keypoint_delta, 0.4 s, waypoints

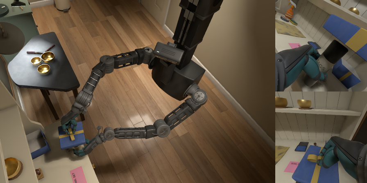R -287 1133 481, 13 86 -49, -97 0 -26, 4, tips 15 32 124, 17 58 126, 6 45 63, -10 43 56. L -274 1291 457, -93 34 16, 18 0 98, 45, tips 15 -16 124, 21 -75 125, 4 -77 125, -13 -77 122. Base. Camera 1379, 8 82 57, 100 -9 0

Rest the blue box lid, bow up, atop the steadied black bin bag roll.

R514525482495499498503499501t501511496i501488496m500500500r500500500 L500500500498500486503500514t501487498i500507499m500503500r500502499 B500500500
